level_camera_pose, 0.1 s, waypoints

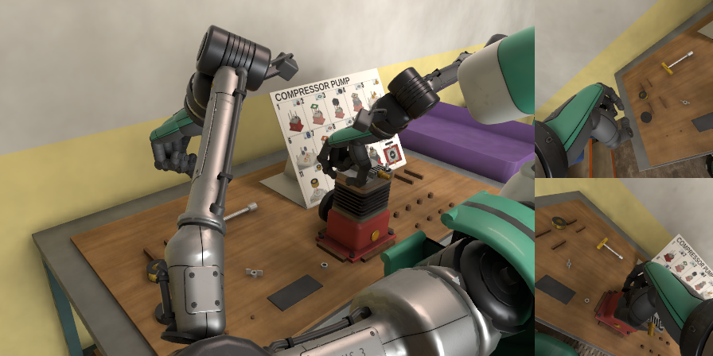R 142 385 730, -2 100 1, -69 -2 73, 12, tips 17 28 107, 18 65 108, 6 43 74, -10 40 66, -21 39 59. L -97 295 553, 0 100 0, 70 0 -72, 7, tips 18 -31 106, 18 -63 107, 6 -43 74, -10 -40 66, -21 -39 59. Base. Camera 578, 0 46 89, 100 -1 0
R535596433498600501431498573012t500500500i500500500m500500500r500500500l500500500 L476574388500600500570500428007t500500500i500500500m500500500r500500500l500500500 B500500500

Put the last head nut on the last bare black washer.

R530621428498600501430498572012t499499500i500501500r500501499 L476573389500600500570500429006i500501501 B500499499
